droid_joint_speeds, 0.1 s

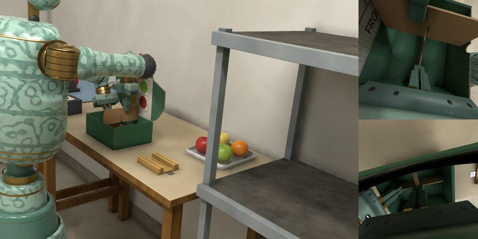R joints 91 3 -95 76 -125 101 -138, 481 37 938, -1 0 -100, 1 -100 0, 2. L joints 61 45 -75 101 104 -69 -24, 456 118 863, 1 -53 -85, -100 -1 0, 2. Torso joints 336. Base. Camera -504 -1470 1472, 62 72 -30, 77 -63 8

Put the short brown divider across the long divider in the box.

[-0.13, -0.02, -0.06, -0.08, -0.04, -0.14, 0.03, 1.00, 0.00, 0.00, 0.00, 0.00, 0.00, 0.00, 0.00, 1.00, 0.000, 0.000, 0.000, 0.00]
